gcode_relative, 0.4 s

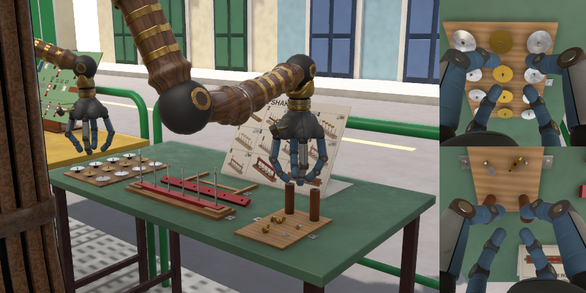R 537 -421 113, 0 0 -100, 71 70 0, 39, tips 0 -30 179, 29 0 179, 0 29 179, -29 0 179. L 418 365 96, 0 0 -100, -70 71 0, 59, tips 0 40 179, 39 0 179, 0 -40 179, -39 0 179. Base. Camera -557 -1135 520, 72 65 -24, 67 -74 -2

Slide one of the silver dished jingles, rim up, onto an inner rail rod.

T1 G91 G1 X-0.3 Y0.3 Z0.3 A0.0 B0.0 C0.0 S39.8
T2 G91 G1 X-27.3 Y46.7 Z-45.7 A0.0 B0.0 C0.0 S59.6
